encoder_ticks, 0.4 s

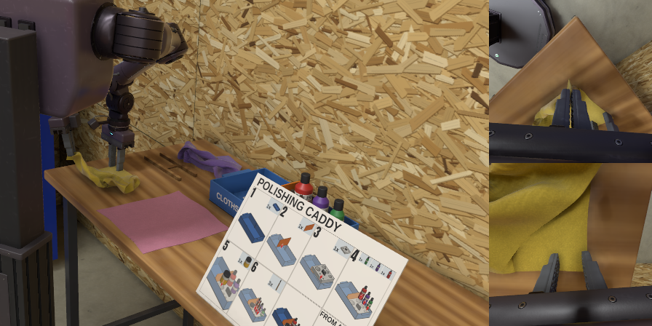R joints 77 -11 -125 55 -56 11 6, 464 68 14, -6 3 -100, 40 92 0, 30. L joints 77 54 -113 116 -51 -16 68, 364 161 73, 4 -20 -98, 97 23 -1, 2. Torso joints 878. Base. Camera -1156 -914 846, 87 30 -39, 36 -93 8
2927,1920,628,2669,1414,2170,2114,30,2929,2659,764,3362,1465,1864,2819,2,878,0,0,2048

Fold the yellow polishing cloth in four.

2924,1917,623,2663,1417,2173,2108,23,2929,2658,764,3361,1465,1865,2820,1,877,0,0,2048
